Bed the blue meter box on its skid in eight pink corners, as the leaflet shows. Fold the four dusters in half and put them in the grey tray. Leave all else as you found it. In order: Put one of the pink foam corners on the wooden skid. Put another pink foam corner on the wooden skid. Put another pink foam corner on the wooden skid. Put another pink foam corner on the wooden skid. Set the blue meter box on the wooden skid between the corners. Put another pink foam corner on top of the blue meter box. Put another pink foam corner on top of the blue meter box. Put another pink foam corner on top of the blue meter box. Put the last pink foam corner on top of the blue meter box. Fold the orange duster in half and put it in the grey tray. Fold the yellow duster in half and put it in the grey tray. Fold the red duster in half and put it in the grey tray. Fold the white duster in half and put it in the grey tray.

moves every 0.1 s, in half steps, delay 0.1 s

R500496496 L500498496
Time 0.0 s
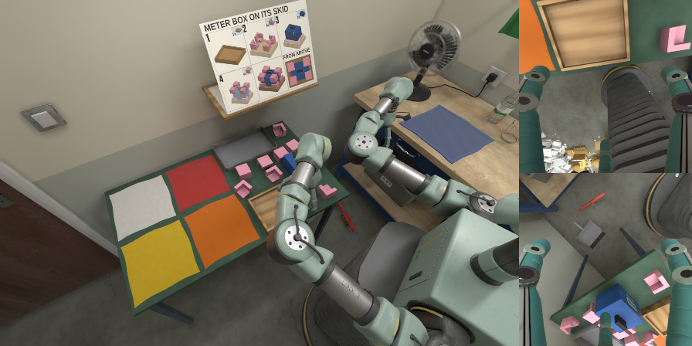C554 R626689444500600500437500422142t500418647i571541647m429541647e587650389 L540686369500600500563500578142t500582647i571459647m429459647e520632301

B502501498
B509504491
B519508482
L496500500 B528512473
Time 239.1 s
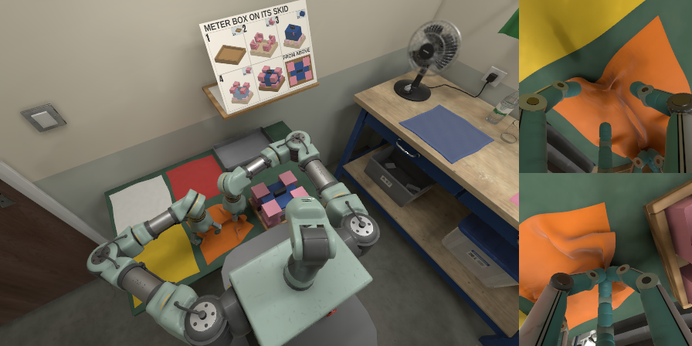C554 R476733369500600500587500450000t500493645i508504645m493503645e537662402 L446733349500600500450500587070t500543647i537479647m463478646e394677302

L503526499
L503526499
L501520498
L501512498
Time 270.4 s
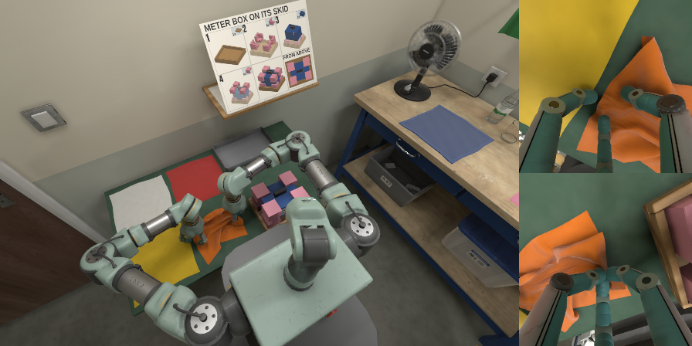C554 R476733369499600500587501450000t500493645i508504645m493500644e537662402 L434740346488599493500507600036t500530647i517490647m476484647e393672301

L508504502i495503500m505505499
Lt500501500i495503500m505506499
L506504501i495503500
L508502502i495503500m504504500
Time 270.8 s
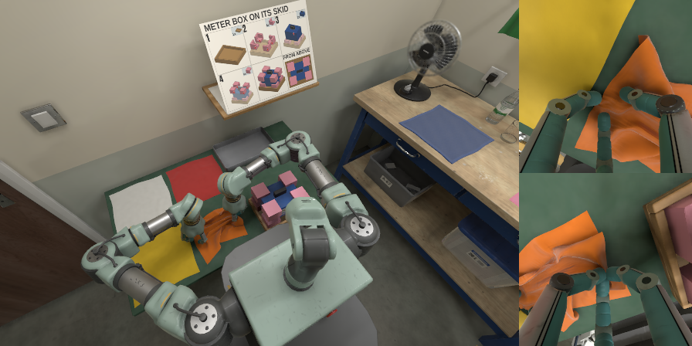C554 R476733369500600500587500450000t500493645i508504645m493500644e537662402 L434740347488599493500507600027t500529646i511494647m482488647e393673301

L509502500i495503500m504504500
L509504500i495503500m504504500
Li494503500m504504500
Li494503500m504504500
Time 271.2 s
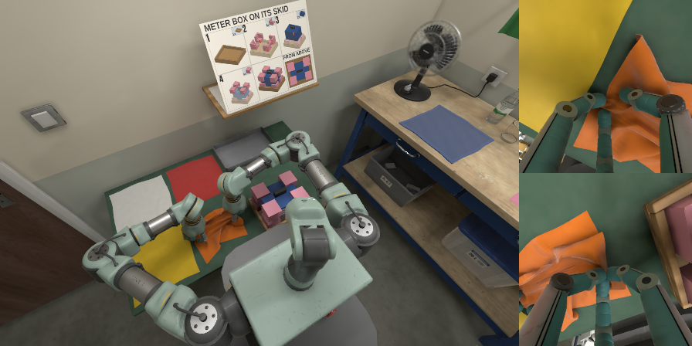C554 R476733369500600500587500450000t500493645i508504645m493500644e537662402 L435740347488599493500507600019t500529646i506497647m486490647e393673302

Li495503499m504505500
Lm505505499
L502504501m505505499
Lm506506499
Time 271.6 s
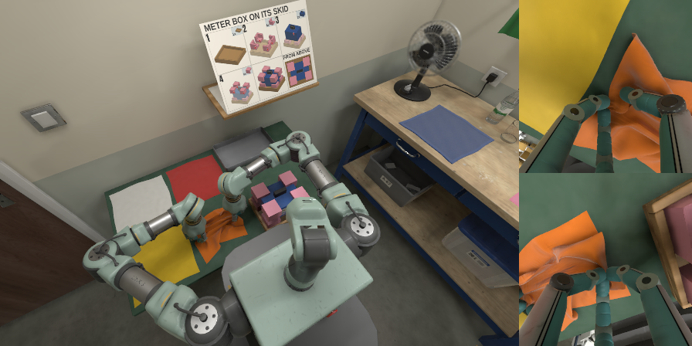C554 R476733369499600500587501450000t500493645i508504645m493500644e537662402 L436740347488599493500508600015t500529646i503500648m488491648e393673302

L501502503m502503499
Lt500494498i489505493m510508494
Lt500487496i481509487m517512488
Lt500484494i477511482m522514484
Li479507485m521512486
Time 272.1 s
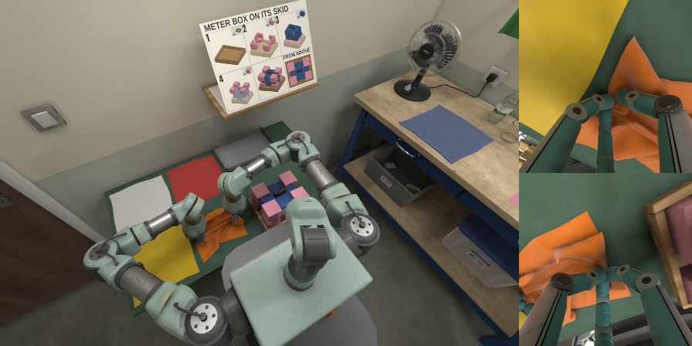C554 R476733370500600500587500450000t500493645i508504645m493500644e537662402 L435741347488599492500508600008t500519643i492509640m497496642e394673302

Li489502492m513510491
Lt500501501i504494506m502504499
Lt500500501i504494506m503504498
Lt500506506i518486516m492498508
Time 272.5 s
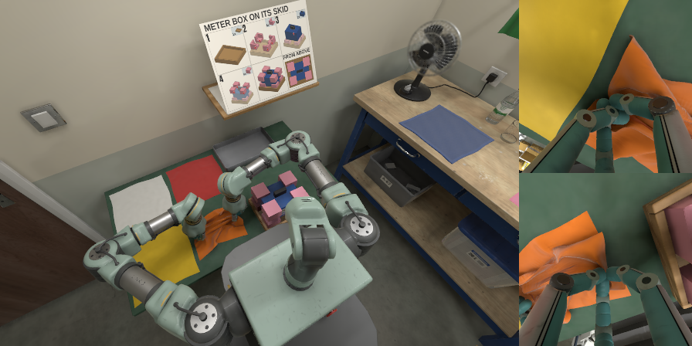C554 R476733369500600500587500450000t500493645i508504645m493500644e537662402 L435741347488599493500507600011t500515642i483513632m504499640e394673302

Lt500498505m493499507
Lt500508507m495501505
Lt500543503m501504501
L502502496t500543500
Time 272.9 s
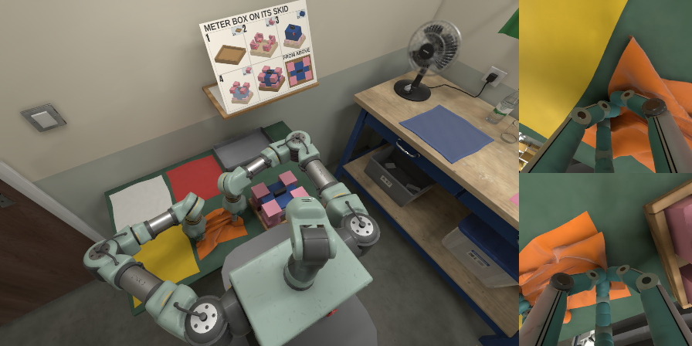C554 R476733369499600500587501450000t500493645i508504645m493500644e537662402 L436740347488599493500507600008t500519647i492507641m498495648e394673302

Lt500531500
Lt500526499
Lt500512500
Lt500504500
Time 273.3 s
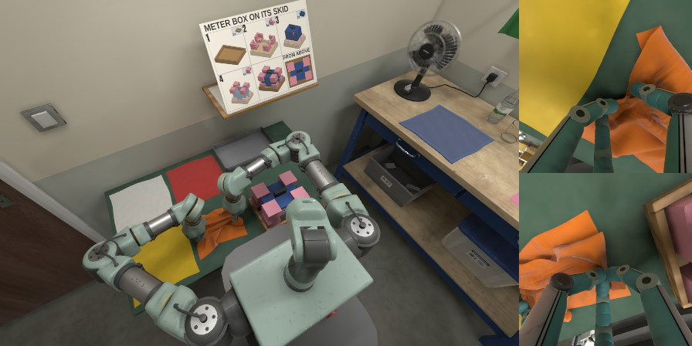C554 R476733369500600500587500450000t500493645i508504645m493500644e537662402 L436740347488599493500507600024t500545646i495507642m499494648e393673302

Lt500497500
Lt500497501
Lt500497501
Lt500497501
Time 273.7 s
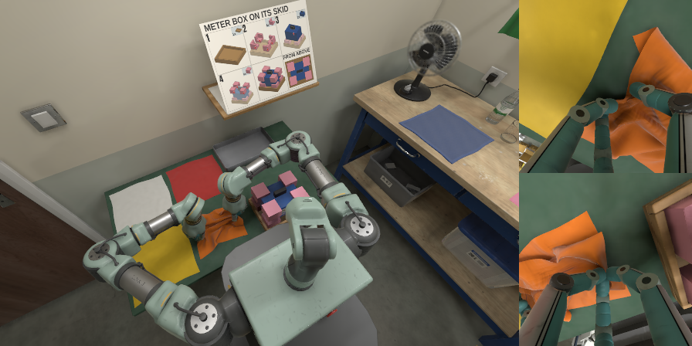C554 R476733370499600500587500450000t500493645i508504645m493500644e537662402 L436740348488599494500506600021t500541646i495507643m499493648e394673302

Lt500496500
hold
Lt500496500
hold
Lt500499500i503495503m503508497
Lt500492499i496499498m511512492
Lt500486497i489502492m518516485
Lt500482495i486503489m520517481
Lt500486496i489500493m516514484
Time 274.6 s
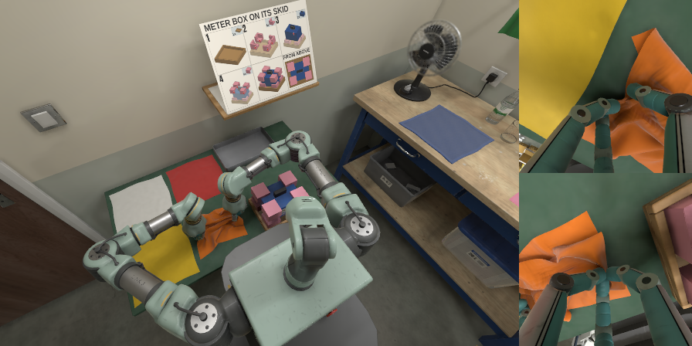C554 R476733369499600500587500450000t500493645i508504645m493500644e537662402 L435740348488599494500506600021t500532645i489512637m506499644e394673302

Lt500491498i496497499m511511489
Li499494503
hold
Lt500498499
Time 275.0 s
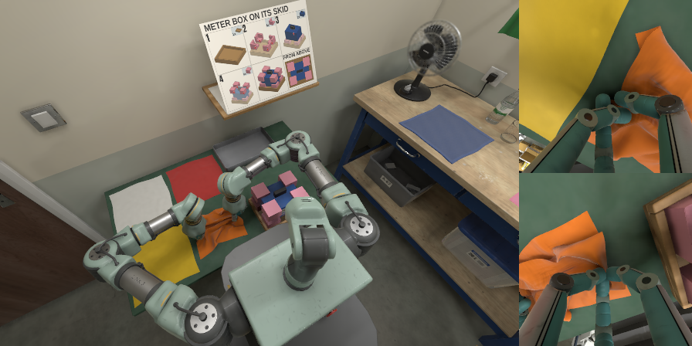C554 R476733369500600500587500450000t500493645i508504645m493500644e537662402 L435741347488599493500507600020t500520642i483516631m510502640e394673302

Lt500504505i517484516m490498506
Lt500542505
Lt500545504m491499505
hold
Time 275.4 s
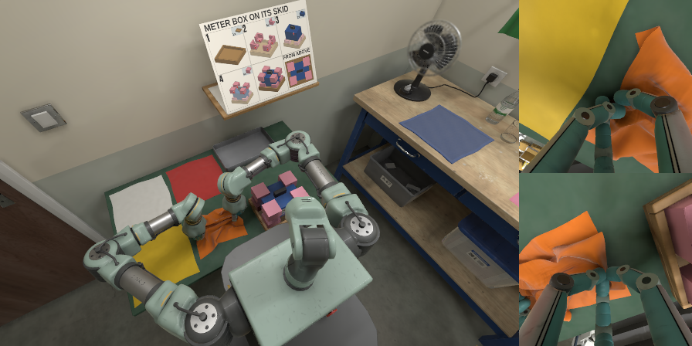C554 R476733369499600500587501450000t500493645i508504645m493500644e537662402 L436740347488599492500508600015t500531646i493509641m501496647e393673302

Lt500516502i511489506m495502500
L500498504t500486499i534477505m472488499
L501488503t500481498i531478503m472488498
L502478501498500499500t500481497i526481501m476490498
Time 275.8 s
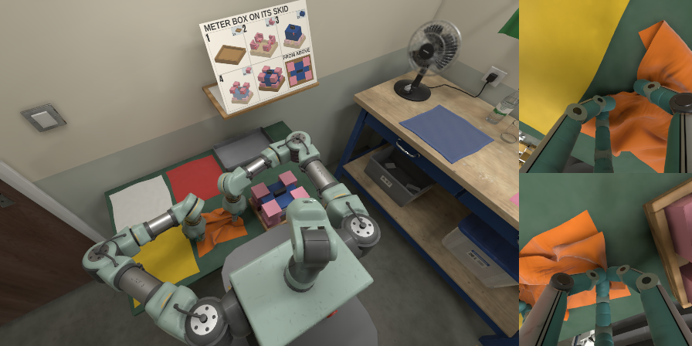C554 R476733369500600500587500450000t500493645i508504645m493500644e537662402 L436740347488599494500507600031t500543647i512496647m487490648e393672302

L505470498501500498500t500494499
L509472500502500496500t500502501
L511478501503498495500t500505502i503498500
L513482506505498494500t500504501
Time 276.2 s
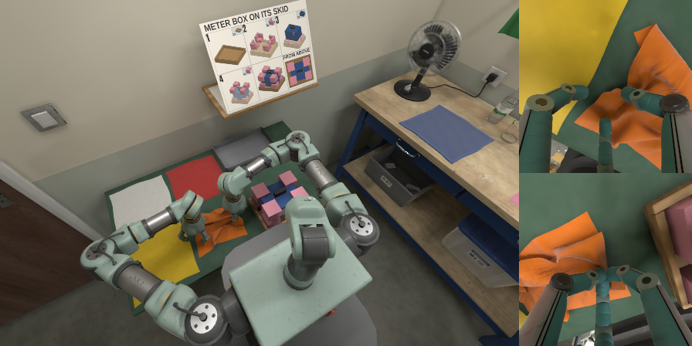C554 R476733369500600500587500450000t500493645i508504645m493500644e537662402 L436735347489599494500506600052t500532646i530483647m470482647e393670302

L513486509506498492500
L514488507507500490500
L515488505505500489500
L515488505505500489500
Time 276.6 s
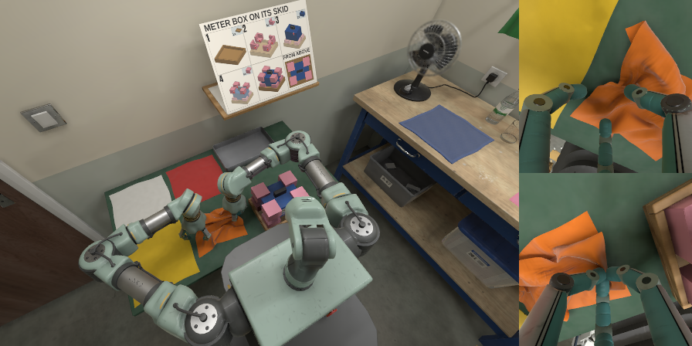C554 R476733370500600500587500450000t500493645i508504645m493500644e537662402 L438733349495600497500503600055t500535646i531482647m469482647e392671300

L515490505506500492500
L512492503
hold
hold
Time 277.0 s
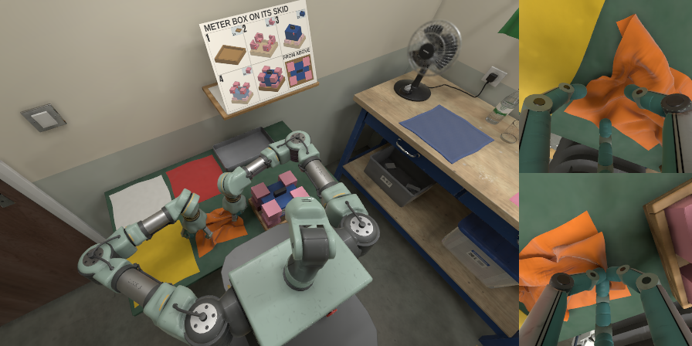C554 R476733369500600500587500450000t500493645i508504645m493500644e537662402 L441732350499600500500500600055t500535646i531482647m469482647e392672300

hold
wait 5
L502498501500496500500t500495500i496502500m504503500
L502498501500492500500
L502500501500486500500t500495500i496502500m504502500
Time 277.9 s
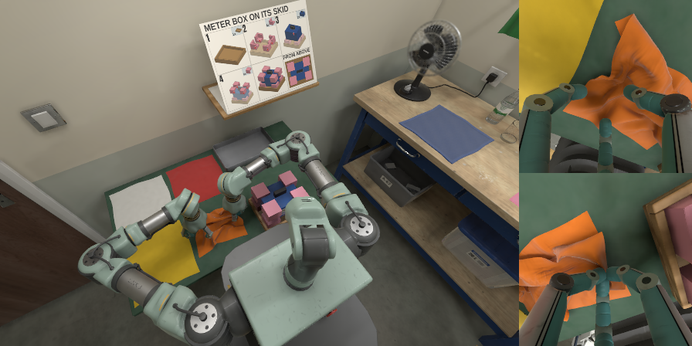C554 R476733369500600500587500450000t500493645i508504645m493500644e537662402 L441732350500600500498500600049t500532646i528484647m472484647e392672300

L501500503500482500500t500495500i496502500m504502500
L501500503500480500500t500495500i496502500m504502500
L501500503500480500500t500499500i498501500m502501500
L501500503500482500500t500492497i490506496m510506496
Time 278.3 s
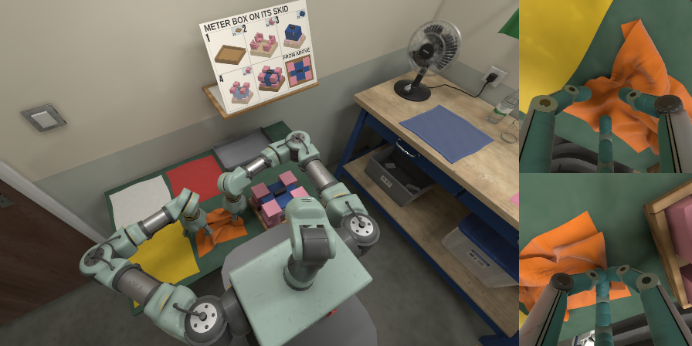C554 R476733369500600500587500450000t500493645i508504645m493500644e537662402 L440732351500600500486500599039t500527646i524486647m476486647e393673300

L501500503500482500500t500499500i498501500m502501500
L500500504500480500500t500493498i492505497m509505497
L500500504500480500500t500503502i503499502m497498502
L501500503500480500500t500503501
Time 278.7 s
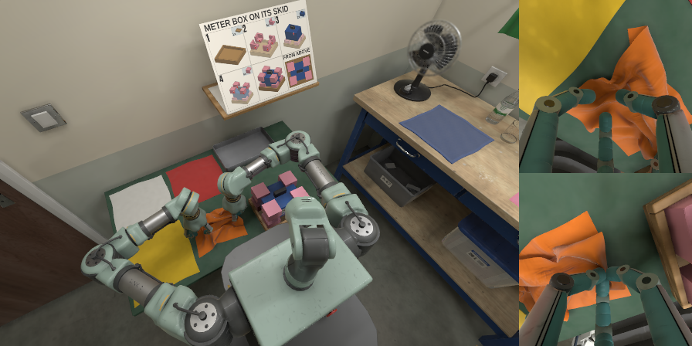C554 R476733369500600500587500450000t500493645i508504645m493500644e537662402 L440733352500600500474500597027t500522645i518489645m482490645e393674300

L501500503500480500500
L501500503500480500500
L501500503500480500500i501499500
L499500502500480500500
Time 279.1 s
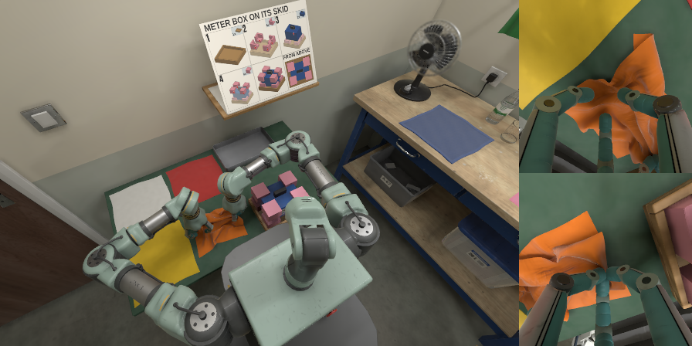C554 R476733369500600500587500450000t500493645i508504645m493500644e537662402 L440733353500600500462500593036t500526646i522487647m478487647e393676300

L499500502500480500500
L500500504500482500500
L501500503500482500500
L501500503500482500500
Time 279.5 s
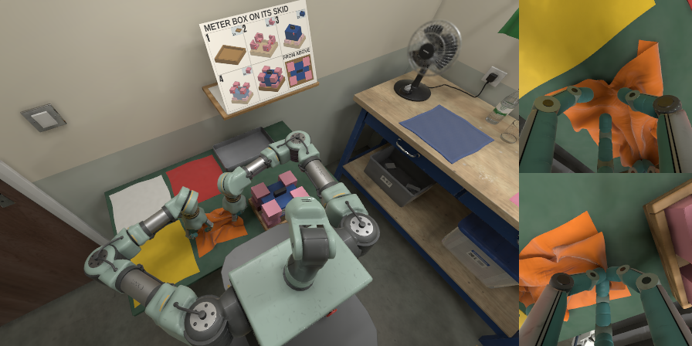C554 R476733369500600500587500450000t500493645i508504645m493500644e537662402 L440734353500600500451500587036t500526646i523487646m478487647e394677300

L501500503500480500500
L501500503500480500500
L501500503500480500500
L501506503500482500500
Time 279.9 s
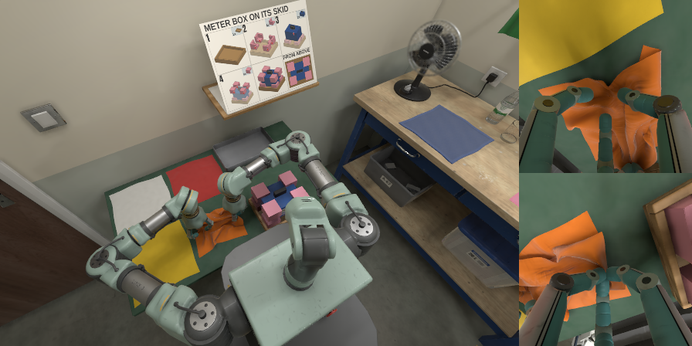C554 R476733369500600500587500450000t500493645i508504645m493500644e537662402 L439734354501600500441500581036t500526646i523487646m478487647e394678300

L501514503500486500500
L502522501
L503526499
L503520499
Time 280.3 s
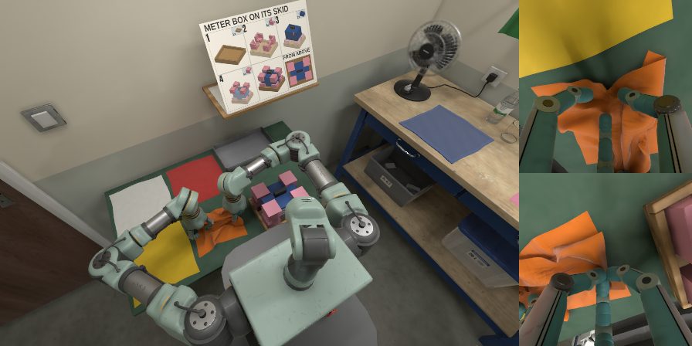C554 R476733369500600500587500450000t500493645i508504645m493500644e537662402 L439738354501600500436501577036t500526646i523487646m478487647e395681300

L503512499
hold
L501500498
hold
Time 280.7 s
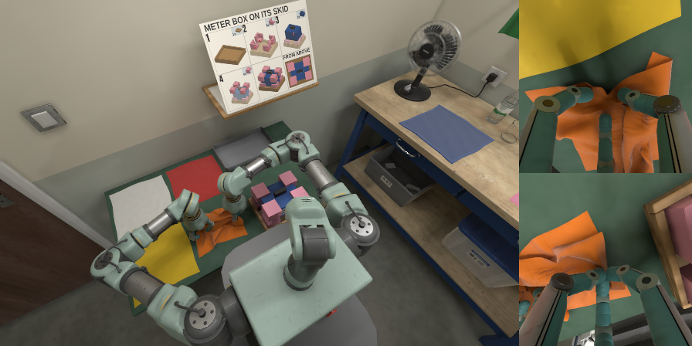C554 R476733369500600500587500450000t500493645i508504645m493500644e537662402 L439740354501600500436501577036t500526646i523487646m478487647e395682300

hold
L503498499
hold
L503500499
L503502499
L503504499
L503504499
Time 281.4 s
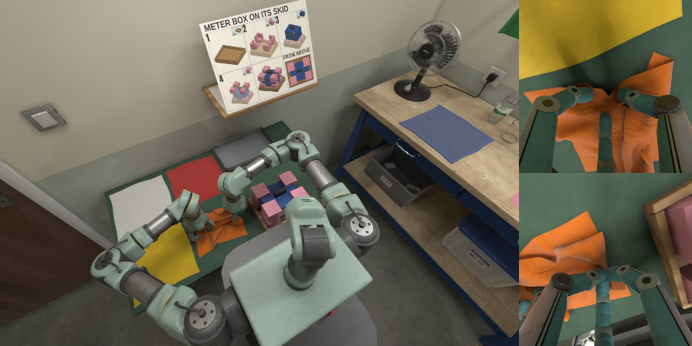C554 R476733369499600500587501450000t500493645i508504645m493500644e537662402 L439741354501600500436500577036t500526646i523487646m478487647e395682300

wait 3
L501502498t500496500i496502500m504503500
L499502497
L496502498t500496500
Lt500495500i496503500m505503500
L496502498500498500500t500495500m505503500
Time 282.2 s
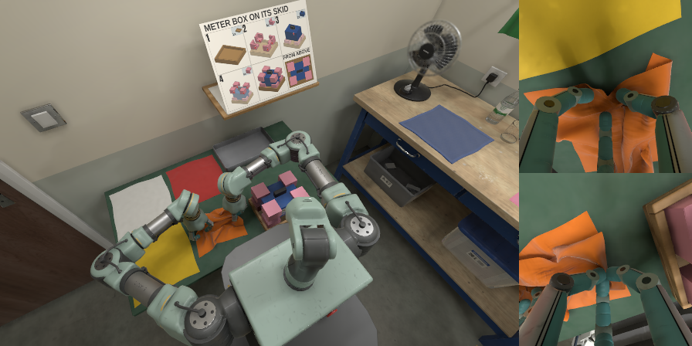C554 R476733369500600500587500450000t500493645i508504645m493500644e537662402 L439740354501600500436500577031t500523647i521487647m481489647e395682300

L495502497t500495500i499502500
Lt500494500i501502500m505503500
Lt500495500m505503500
Lt500494500m505503500
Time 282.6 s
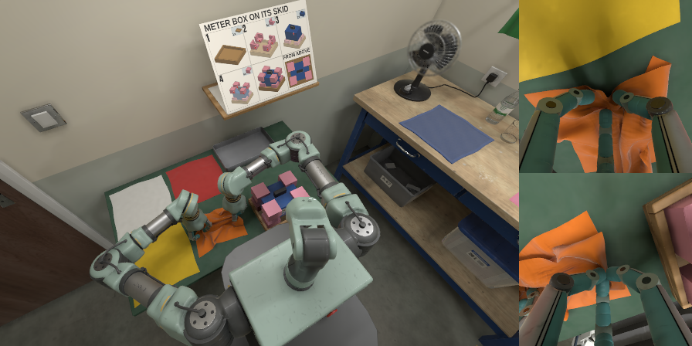C554 R476733369499600500587500450000t500493645i508504645m493500644e537662402 L438740355501600500436500576023t500518647i519487647m486492647e394682299

L500504496t500499499m506503499
Lt500500499m506504499
Lm506503499
Lt500493497i493504497m508504495
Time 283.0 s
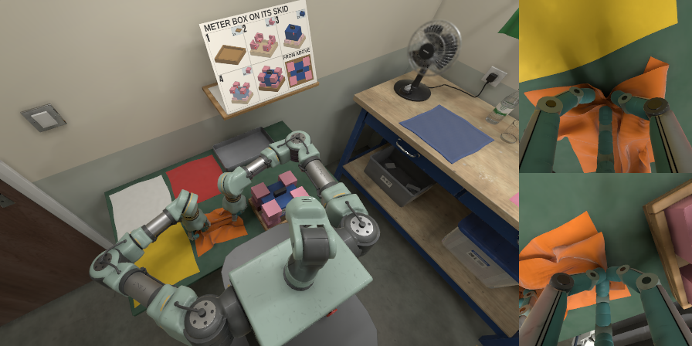C554 R476733369499600500587501450000t500493645i508504645m493500644e537662402 L438740355501600501436500577019t500517647i521489647m489495648e394682299

Lt500483492i480511489m520510486
Lt500476487i471516481m529515476
Lt500478487i474514482m527516476
Li479512485m527517476
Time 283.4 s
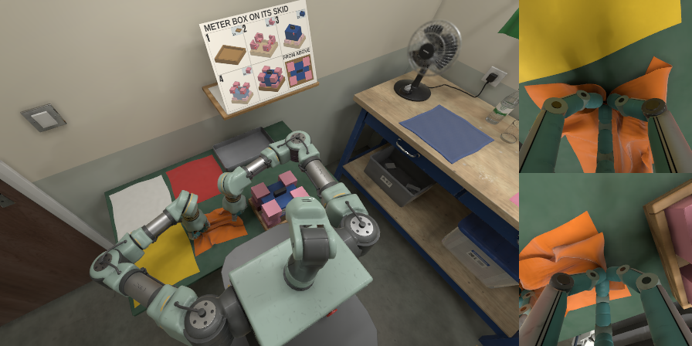C554 R476733369499600500587500450000t500493645i508504645m492500644e537662402 L438741355501600500436500576003t500511644i509495641m494496645e394682299

Lm528517476
hold
hold
Lt500478486
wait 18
L502496496
L502492496
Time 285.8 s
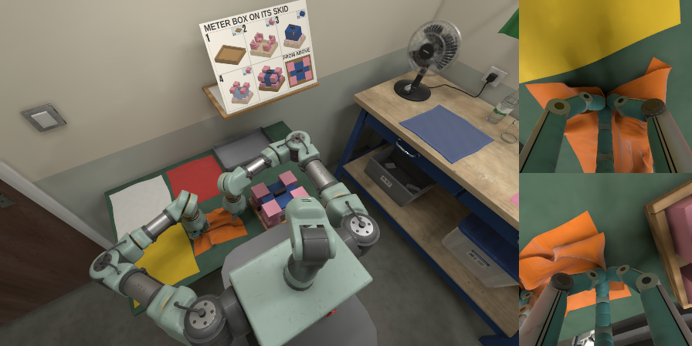C554 R476733369499600500587501450000t500493645i508504645m492499644e537662402 L438741354501600500436500576002t500511644i508496641m494496645e394682299

L502484496
L500478496
L499474493
L500474491
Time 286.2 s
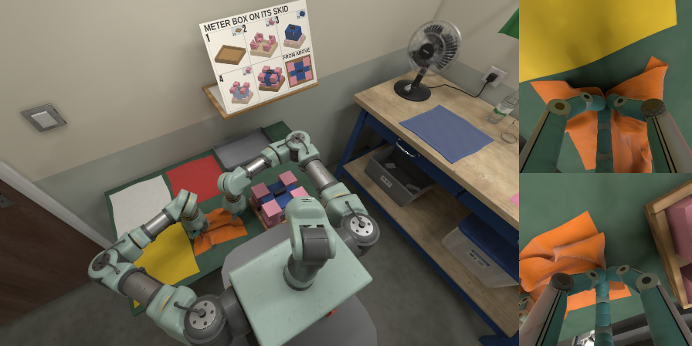C554 R476733369499600500587501450000t500493645i508504645m492499644e537662402 L438738354501600500435500576001t500510644i507496641m495495645e394680299

L498474490
L498474490
L497476492
L499480493
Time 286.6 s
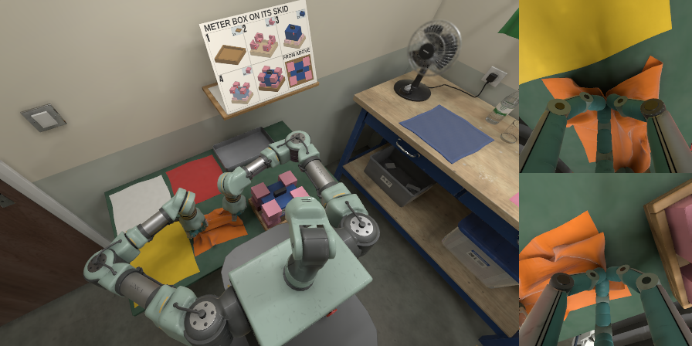C554 R476733369499600500587501450000t500493645i508504645m492499644e537662402 L437734352501600500436500576001t500510644i507496641m495495645e393678298

L498486495m527518475
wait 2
L501496498
hold
R504496500 L501494498
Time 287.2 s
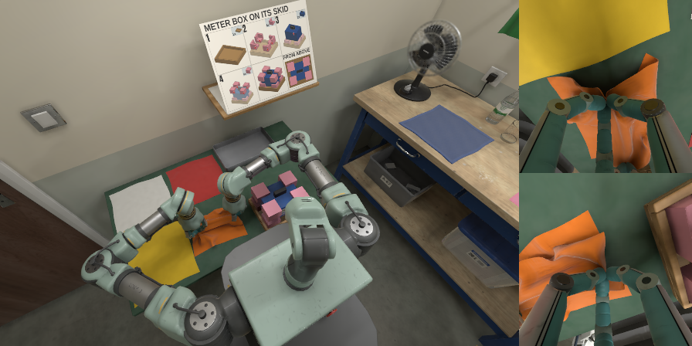C554 R476733369499600500587501450000t500493645i508504645m492499644e537662402 L437732352501600500436501576001t500510644i507496641m495495645e392677297

R504490502 L501488498499498502500
R501478503 L501478498499494502500
R499462506 L503464499499488502500
R497450510 L504452497499482502500
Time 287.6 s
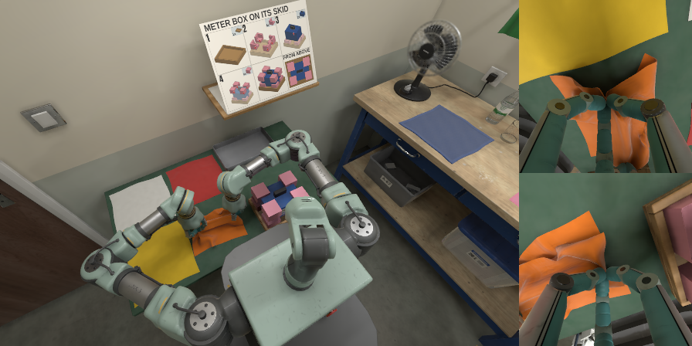C554 R475730370499600500587501450000t500493645i508504645m492499644e537660402 L437729352500600500433500574001t500510644i507496641m495495645e392675298

R496440513 L503442499501478503500
R492436516501500498500 L501436503502478501500
R491432518 L499434506500478500500
R491434518 L497434512500480500500
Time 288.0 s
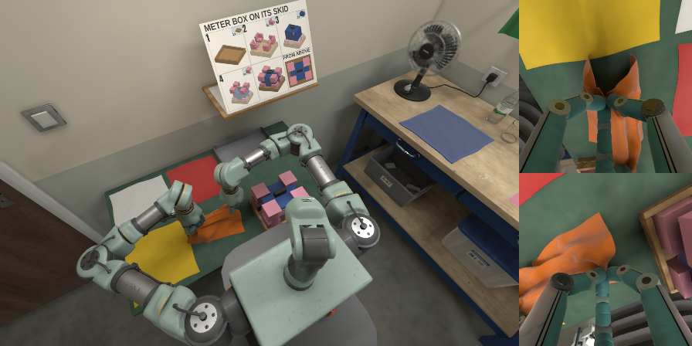C554 R474720372500600500587500450000t500493645i508504645m492499644e537651402 L437719352500600500424500565001t500510644i507496641m495495645e392670299

R490434520 L493434514499480502500
R492436521 L491436518499482502500
R492438521 L491440518500484500500
R493446519 L492446516500486500500
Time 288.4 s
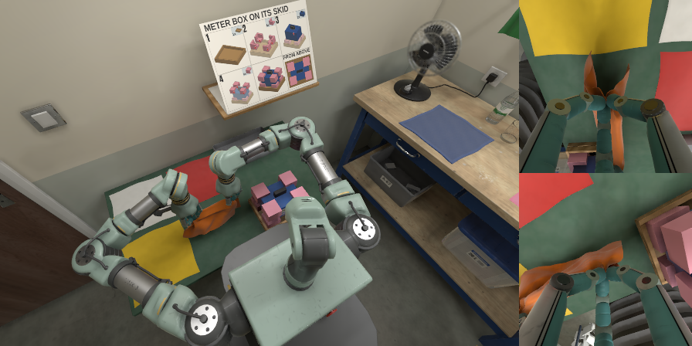C554 R472708376500600500587500450000t500493645i508504645m492499644e537643401 L435708355500600500417500556001t500510644i507496641m495495645e392663302

R495456515 L494456513500488500500
R497466510 L496466509500490500500
R499480506 L497480505
R501490503
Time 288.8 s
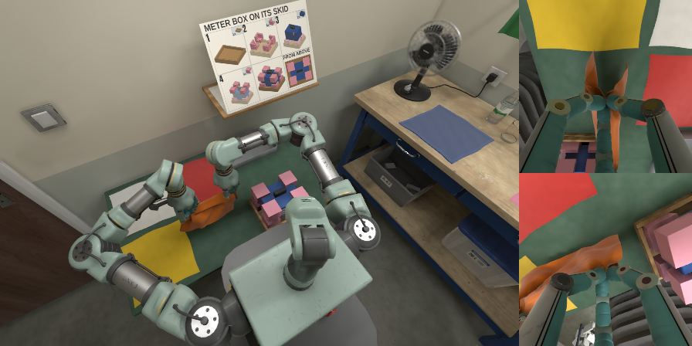C554 R470702378500600500587500450000t500493645i508504645m492499644e537639400 L434702357500600500414500550001t500510644i507496641m496495645e393659303

hold
hold
hold
hold
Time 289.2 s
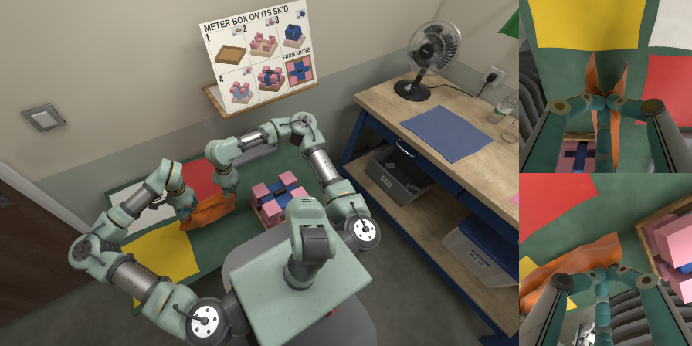C554 R470702379500600500587500450000t500493645i508504645m492499644e537639400 L434702358500600500413500550001t500510644i507496641m496495645e393659303

hold
hold
hold
hold
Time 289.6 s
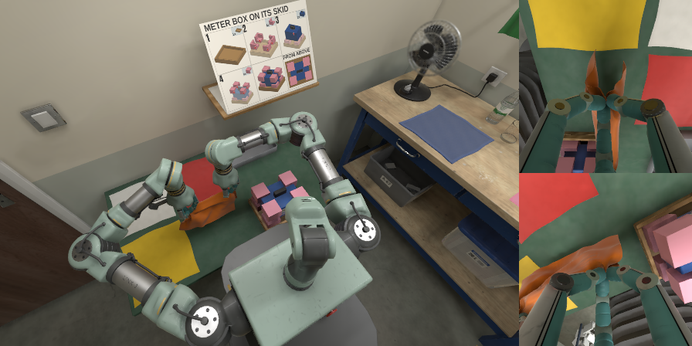C554 R470702379500600500587500450000t500493645i508504645m492499644e537639400 L434702358500600500413500550001t500510644i507496641m496495645e393659303

hold
R498496508 L498496508501500503500
R493494519504500502500 L491494518503500504500
R486492533505500503500 L483492534506500505500
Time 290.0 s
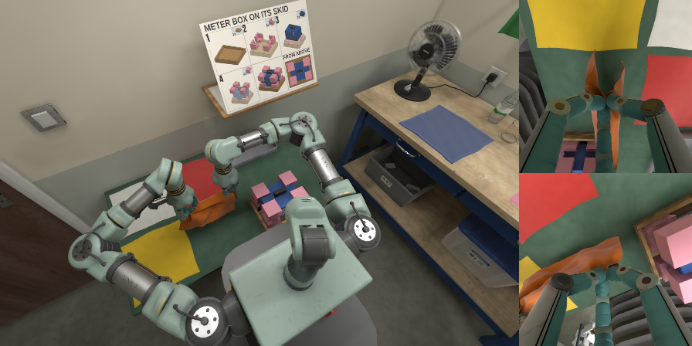C554 R469702380500600501587500450000t500493645i508504645m492499644e537639400 L433701359499600500413499550001t500510644i507496641m496495645e393658304

R480490546509500504500 L478492545508500506500
R475488555510502507500 L475490555510500507500
R474488563512502508500 L473488560511500505500
R478488563512500508500 L476488564513500506500
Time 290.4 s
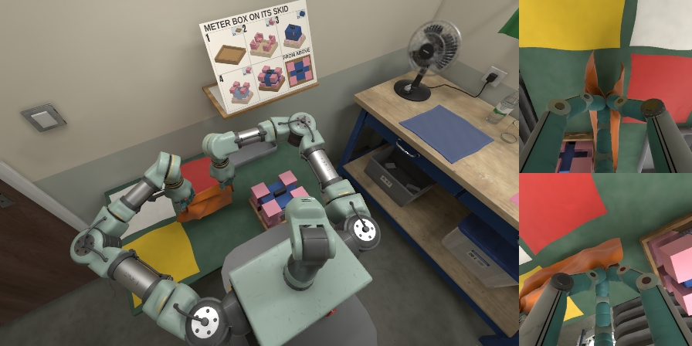C554 R465700389496600506586506450000t500493645i508504645m492499644e536640400 L429700368496600506413494550001t500510644i507496641m496495645e394656307

R486490565513500506500 L484488564513500509500
R500490560514500507500 L500490560513502509500
R514492558516500508500 L514492558515502510500
R532494553515500510500 L530496553515500510500
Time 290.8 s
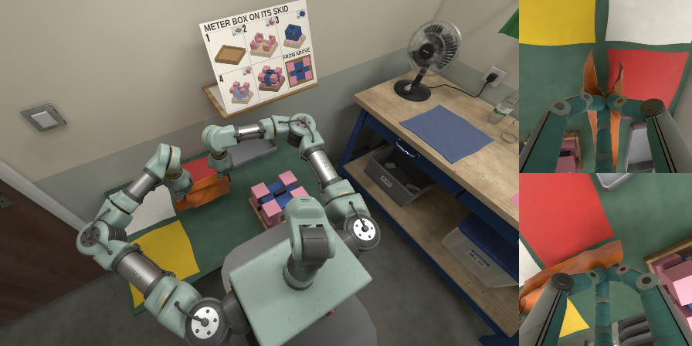C554 R463698400492599514586514451000t500493645i508504645m492499644e538641401 L427698380492599514414486549001t500510644i507496641m496495645e398655312

R544496551515500510500 L542498550517500511500e530514544
R549498546515500510500 L548500543515500510500
R546498538514500507500 L546498538513500509500
R537498529513500506500 L537498529513500506500e524494529
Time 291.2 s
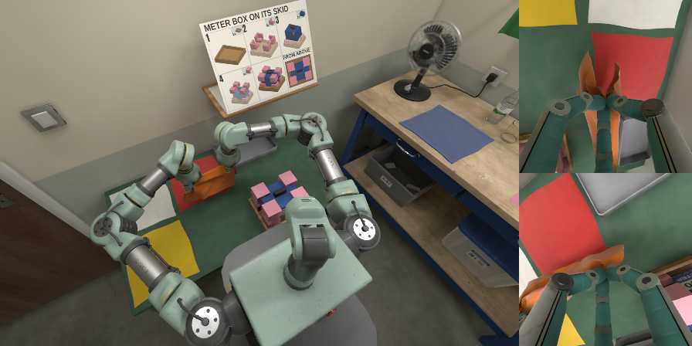C554 R470698409487596523585523453000t500493645i508504645m492499644e548643404 L434698388486596522415477547001t500510644i507496641m496495645e403656319

R530496521509500504500 L530498521511500505500
R519498511 L517498511
hold
R503498499
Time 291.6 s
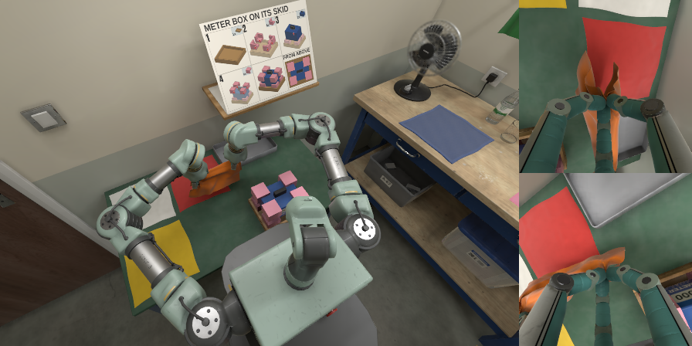C554 R474698412484595526585527454000t500493645i508504645m492499644e553644405 L438698392484595527416473546001t500510644i507496641m496495645e405655322

hold
hold
B500499500
B500492500
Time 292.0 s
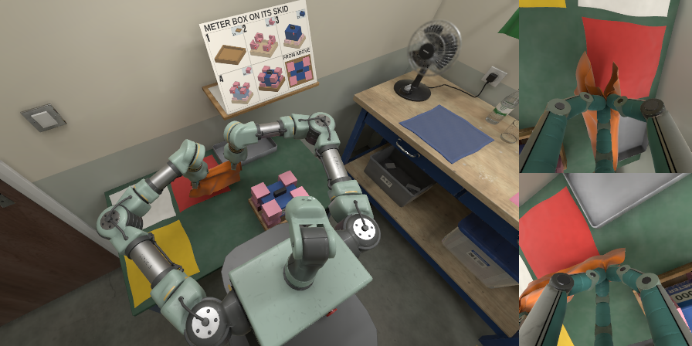C554 R474698412485595526585526454000t500493645i508504645m492499644e553644405 L438698392484595527416473546001t500510644i507496641m496495645e405655322

L501498498 B500480500
B500466501
B500454501
B500445501
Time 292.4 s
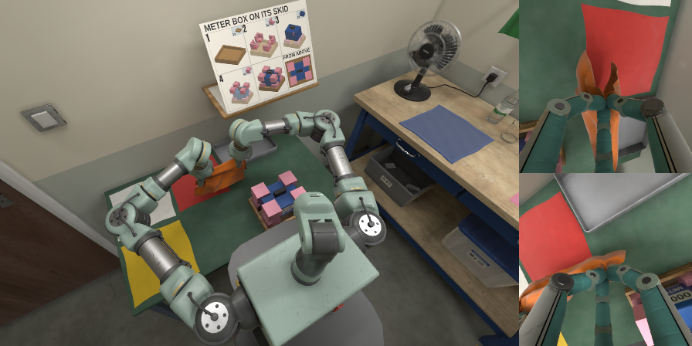C554 R484698418485595527585526454000t500493645i508504645m492499644e564644412 L448698397485595527415473546001t500510644i507496641m496495645e416655328

B500439501
B501437501
B501439501
B500444501
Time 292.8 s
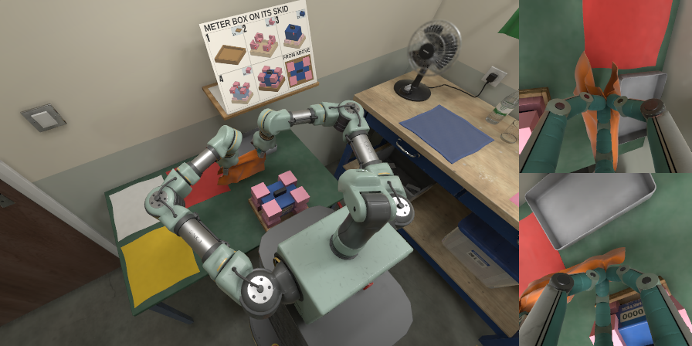C554 R507698432484595526585527454000t500493645i508504645m492499644e585644425 L471698411484595527415473546001t500510644i507496641m496495645e438655340

B500451501
B500461501
B500474501
B500487500
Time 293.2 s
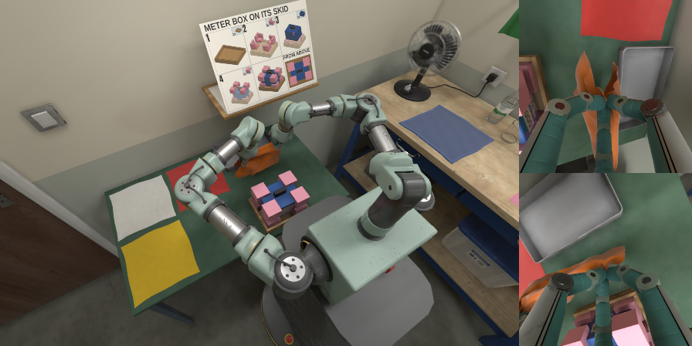C554 R522698440484595526585527454000t500493645i508504645m492499644e600644433 L486698419483595526415473546001t500510644i507496641m496495645e452655348

hold
hold
hold
hold
